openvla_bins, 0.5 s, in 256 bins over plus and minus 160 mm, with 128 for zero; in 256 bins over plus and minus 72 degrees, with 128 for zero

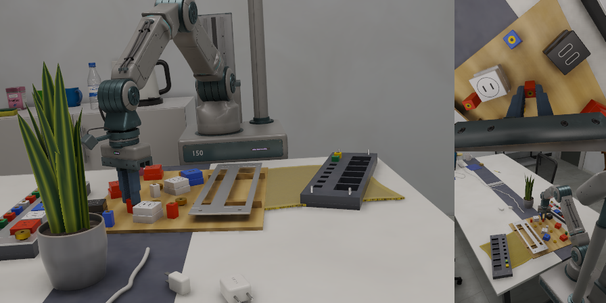R -211 102 1043, 7 97 22, -81 -7 58, 17. Base. Camera 355, -7 -97 -22

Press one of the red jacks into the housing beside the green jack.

134 94 124 128 128 128 0 128 128 128
